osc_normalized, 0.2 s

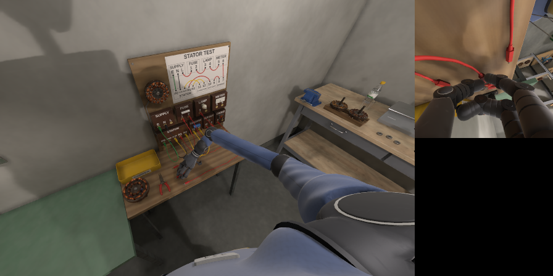R 700 -32 38, -13 70 -70, -95 10 28, 0, tips 0 -10 173, 15 10 174, -15 -25 120. Base. Head -20 45. Camera 134 -34 931, 66 -23 -72, -34 -94 0

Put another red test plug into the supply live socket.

[0.026, -0.080, 0.060, 0.000, 0.000, 0.000, 1.00, 0.000, 0.000, 0.000, 0.000, 0.000, 0.000, 0.000, 0.000, 0.000, 0.000, 0.000, 0.000, 0.000, 0.000]
